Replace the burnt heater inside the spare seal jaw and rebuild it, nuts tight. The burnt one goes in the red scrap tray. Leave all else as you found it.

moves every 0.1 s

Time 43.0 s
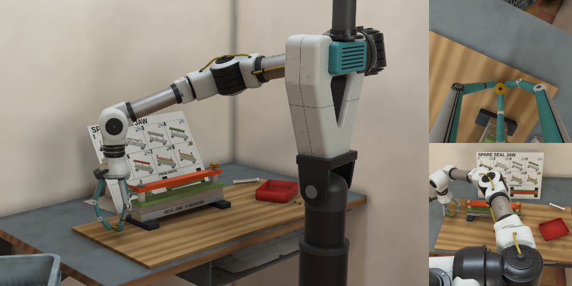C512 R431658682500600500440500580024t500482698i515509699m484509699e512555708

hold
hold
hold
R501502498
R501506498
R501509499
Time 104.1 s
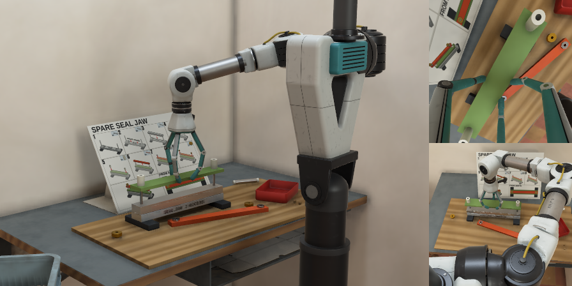C512 R475636731500600500567500426057t500455699i526516698m475516698e559540752

R500470499
R500470498
R500466498
R500464497
R500467491500501500500
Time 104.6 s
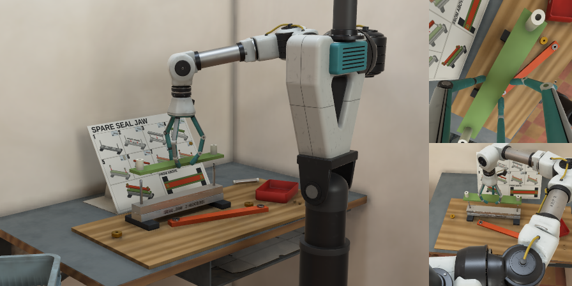C512 R475624731500600500567500426057t500455699i526516698m475516698e560535753

R500474484500503500500
R500489471500504500500
R500502459500505500500
R500514446500505500500
R500521437501506500500
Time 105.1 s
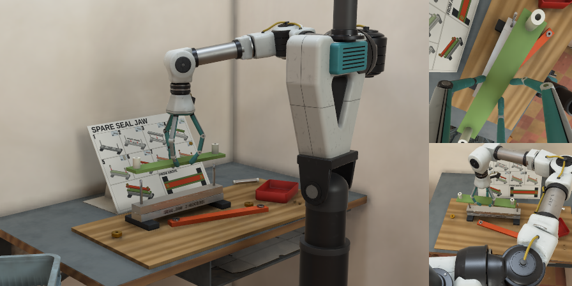C512 R475621717500600500563500422057t500455699i526516698m475516698e557533752

R500524431500506500500
R500527429500506500500e467511483
R501533432500505500500e468516482
R501540438500505500500e468521480
R501550450500505500500e472530480
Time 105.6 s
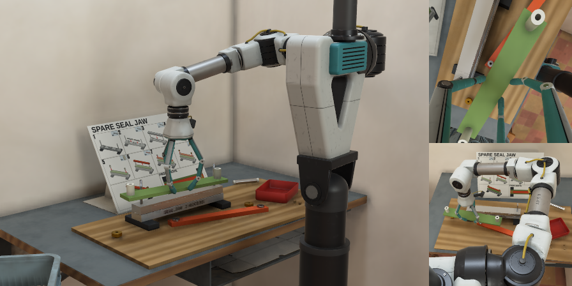C512 R475633694500600501557500418057t500455699i526516698m475516698e544538745

R501558462500505500500e478534482
R501558477
R501553488
R501541495
R501529498
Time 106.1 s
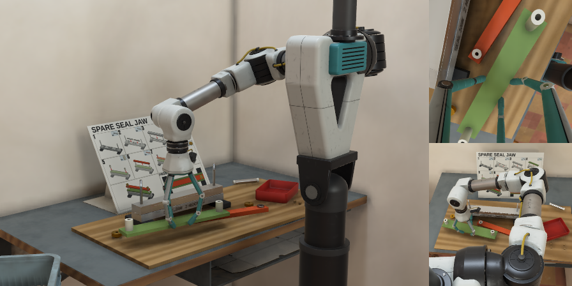C512 R475655684501600500554500416057t500455699i526516698m475516698e537551739

R500515499
hold
hold
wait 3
R500499498
hold
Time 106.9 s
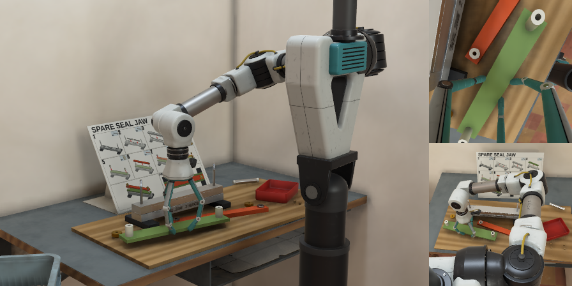C512 R475660684500600500554500416057t500455699i526516698m475516698e537554738

hold
R500503499
R500508499
R501511499501500501500
R501511499t500519497i498488498m501487498
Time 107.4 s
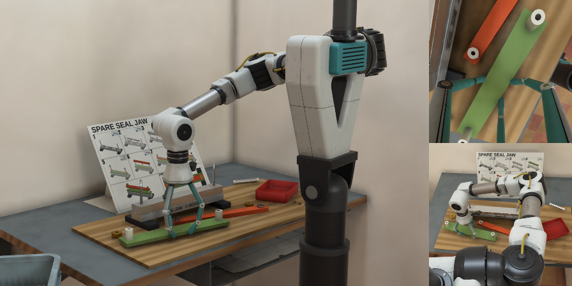C512 R475663684500600501554501416057t500455699i526516698m475516698e537555738

Rt500506499i499496499m500496499
R501501499500500500500t500499500i501500500m499500500
R500499499t500499500i502501500m499501500
Rt500499500m498501500
Rt500498500i503501500m497501500
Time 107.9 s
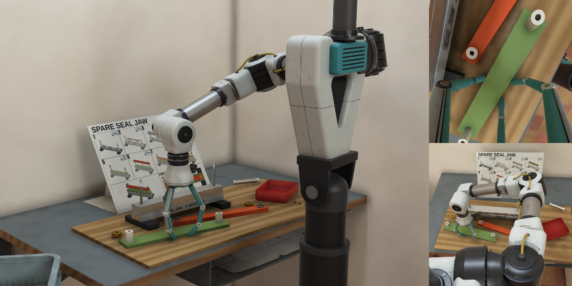C512 R475663684500600501554501416062t500452699i527518698m473518698e537556737

Rt500495500i508503500m492503500
Rt500489500i518509501m483508501
Rt500492500i515507501
Rt500498500m491504501
R501496499t500509501i497498501m502498501
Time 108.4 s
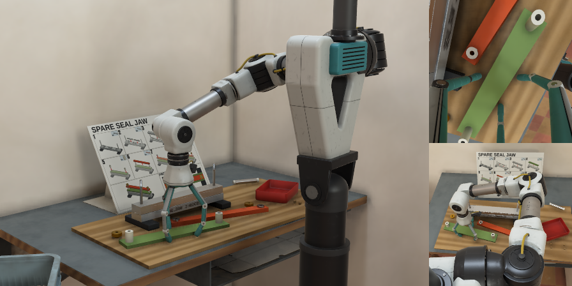C512 R475663684500600500554501416092t500443699i543525699m457525699e537556737

R501491499t500502500i498499500m502498500
R500482499500499500500t500506499i490494499m510494499
R500471498500498500500t500514498i481489497m519489497
R500460500500497500500t500502501i500500501m499500501
R500450503500496500500t500500501
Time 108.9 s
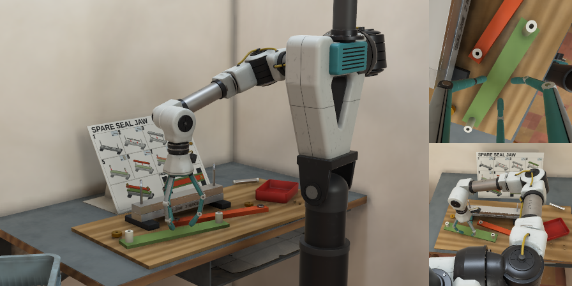C512 R475654684499600500556501417069t500454699i533519699m467519699e538552739

R500450512500496500500m490506501
R500456525500496499500
R500468540500496499500e522479517
R500479554500496499500
R500487563500496500500
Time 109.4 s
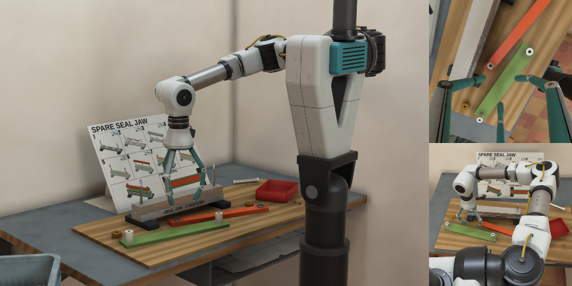C512 R475640698500600500560500420078t500454699i539522700m461523699e544542745

R500492567500496500500
R500493567500496500500
R500494565500496500500
R500496558501496500500
R500502548501496500500
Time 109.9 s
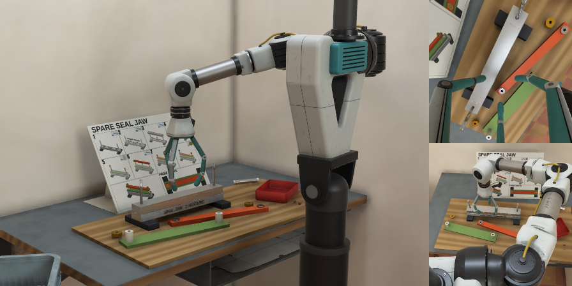C512 R475638722500600500564500423078t500454699i539522700m461523699e555541751

R500507534501496500500
R500512519501496500500
R500511508
hold
hold
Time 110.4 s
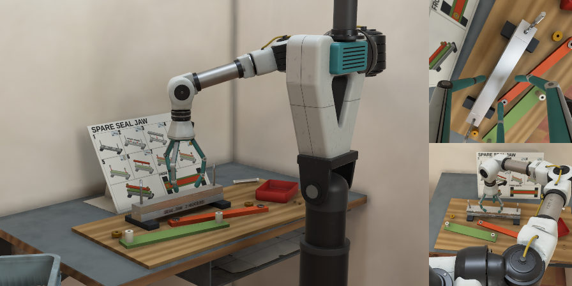C512 R475642731500600500568500426078t500454700i539522700m461523699e557543752

R500500499
R500499499500500500500
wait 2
R500505498
R500511498
R501518498
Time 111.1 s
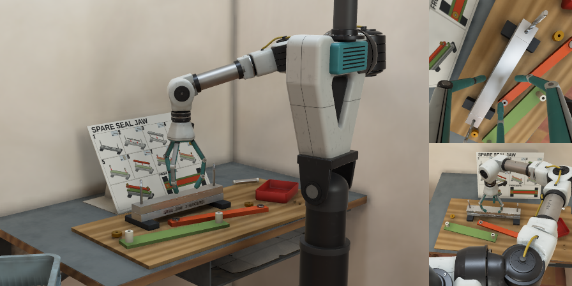C512 R475643731500600500568500426078t500454699i539522700m461523699e557544751

R500520498
R501520498
R500517498
R501511499
hold
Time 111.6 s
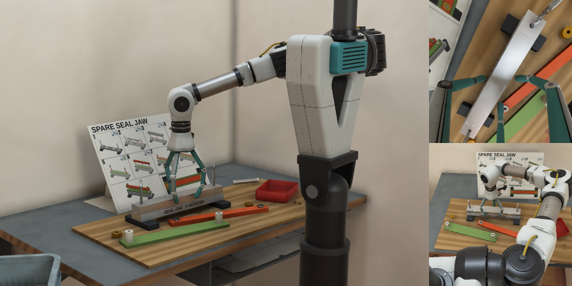C512 R475651731500600500568500426078t500454699i539522700m461523699e556548750

hold
Rt500503500i497498500m502499500
Rt500508500i493496500m507496500
Rt500512500i489494500m510494500
Rt500512500i489494500m510494500
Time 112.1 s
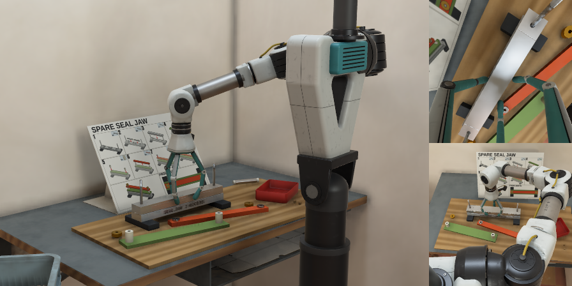C512 R475652731500600500568500426063t500461700i532518700m467519699e556548750

Rt500501500i499499500m501500500
Rt500505498i495497498m505497499
Rt500514496i487491495m514491496
Rt500521495i478487492m522487493
Ri484488495m516489495
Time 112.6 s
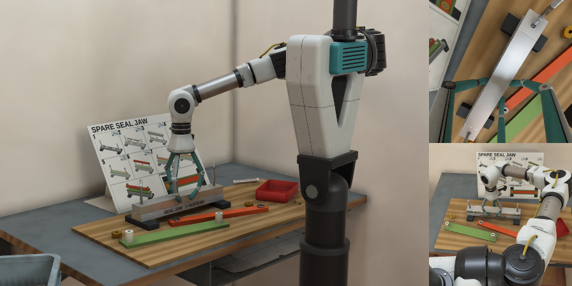C512 R475652731500600500568500426044t500464699i519515697m481516697e556548750

Rt500521495i492487497m507488497
R500498498t500519496i497487498m502488498
Ri497486498m502487498
Ri498485498m501486498
hold
Ri498484498m500486498
R500496499
R500490499i500484497m499485498
R500483499
